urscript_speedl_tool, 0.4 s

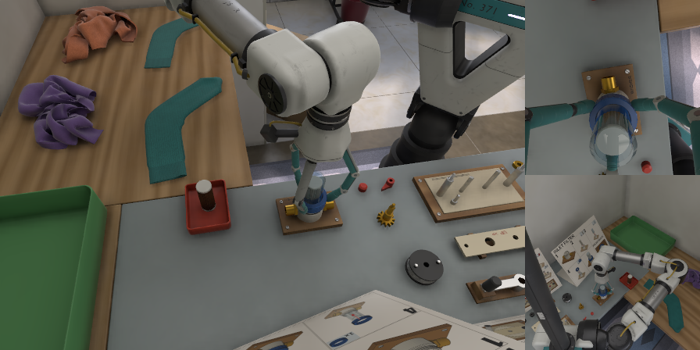R 87 528 350, 0 100 0, 50 0 86, 51, tips 0 -31 198, 28 16 199, -28 15 199. Camera 593, -1 80 61, 100 1 0

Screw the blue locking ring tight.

speedl(in_tool([0.002, -0.001, 0.001, 0.00, 0.00, 2.02]), a=5)
rq_move(203)
set_thumb([0.000, 0.000, 0.000])
set_index([0.003, -0.001, 0.000])
set_middle([0.001, 0.004, 0.000])
